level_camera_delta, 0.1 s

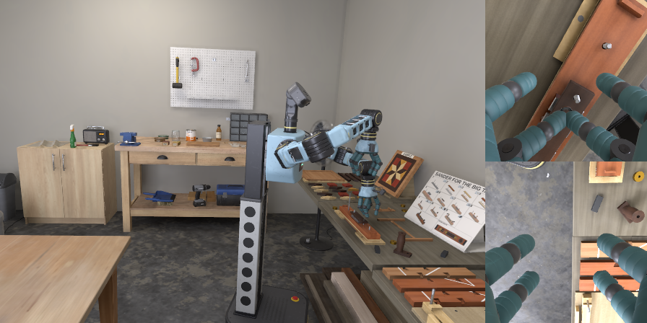R 510 313 1336, 0 100 0, 100 0 7, 50, tips 19 -33 131, 19 33 131, -19 33 131, -19 -33 131. L 628 561 1527, 9 99 -13, -84 0 -55, 48, tips 19 32 131, 19 -32 131, -19 -6 129, -19 6 129. Base. Camera 660, 1 21 98, 100 -4 0

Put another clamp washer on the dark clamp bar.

R500500500500500500499t500500500i500500500m500500500r500500500 L498502498500500500501t500500500i500500500m500512494r500488494 B500500500
